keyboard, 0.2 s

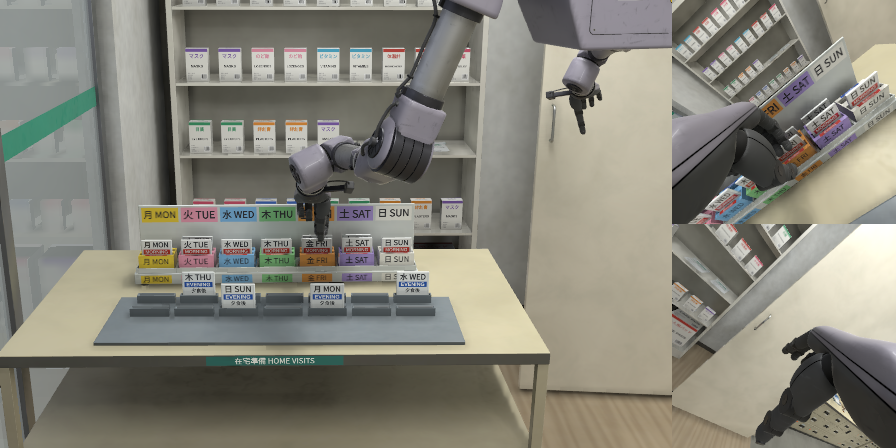R 675 393 2250, 30 89 35, 16 -41 90, 96, tips 15 -12 123, 26 105 124, 5 106 125, -16 106 122, -40 102 103. L -31 566 1751, 1 99 12, -4 12 -99, 19, tips 15 -30 124, 22 -64 125, 5 -64 125, -11 -40 66, -27 -38 59. Base. Camera 700, 0 30 95, 100 0 0

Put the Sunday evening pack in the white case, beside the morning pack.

L> a32 f6 s32
